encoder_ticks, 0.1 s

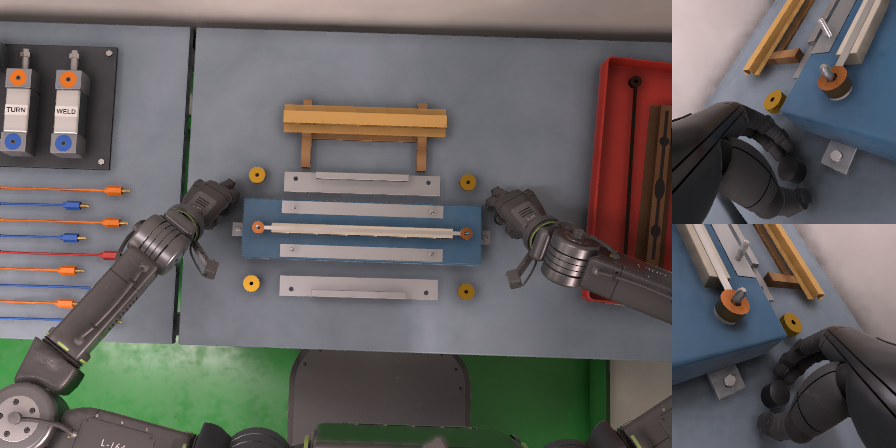R joints 106 61 -123 128 53 -43 54, 454 -167 12, 0 0 -100, 86 50 0, 36, tips 12 15 104, 20 64 106, 6 64 105, -8 34 55, -18 33 49. L joints 109 84 -124 120 79 -39 8, 452 313 12, 0 0 -100, -86 50 0, 36, tips 13 -15 105, 20 -64 106, 6 -63 105, -8 -34 55, -18 -33 50. Torso joints 600. Base. Camera 300 108 1240, 11 1 -99, 3 -100 0
3252,2738,648,3508,2646,1553,2666,36,12,15,104,20,64,106,6,64,105,-8,34,55,-18,33,49,3290,3005,638,3409,2949,1599,2144,36,13,-15,105,20,-64,106,6,-63,105,-8,-34,55,-18,-33,50,600,0,0,2048

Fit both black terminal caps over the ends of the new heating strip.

3251,2737,648,3508,2646,1554,2665,27,12,20,104,20,58,106,6,59,105,-8,34,55,-18,32,50,3290,3004,638,3409,2949,1599,2144,26,13,-21,105,20,-58,106,6,-58,105,-8,-34,55,-18,-33,49,600,0,0,2048
